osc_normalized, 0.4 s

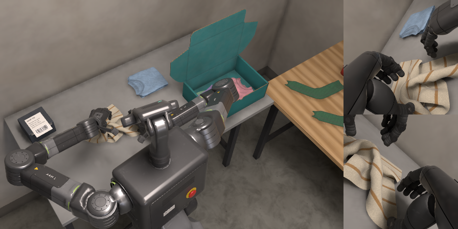R 401 -186 27, 37 3 -93, 92 6 38, 50, tips 15 14 124, 21 79 125, 4 79 125, -12 79 122, -27 81 109. L 451 -70 80, 14 -18 -97, -59 77 -23, 51, tips 15 -14 125, 21 -79 125, 4 -80 125, -12 -80 122, -27 -81 109. Base. Camera -494 440 1560, 43 -42 -80, -66 -75 3

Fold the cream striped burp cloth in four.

[-0.002, 0.002, 0.001, 0.000, 0.000, 0.000, -0.17, 0.000, 0.000, 0.000, 0.000, 0.000, 0.000, 0.000, 0.000, 0.000, 0.000, 0.000, 0.000, 0.000, 0.000, 0.000, -0.025, 0.024, 0.019, -0.048, -0.040, 0.030, -0.06, 0.000, 0.000, 0.000, 0.000, 0.000, 0.000, 0.000, 0.000, 0.000, 0.000, 0.000, 0.000, 0.000, 0.000, 0.000, 0.000, 0.000, 0.000]
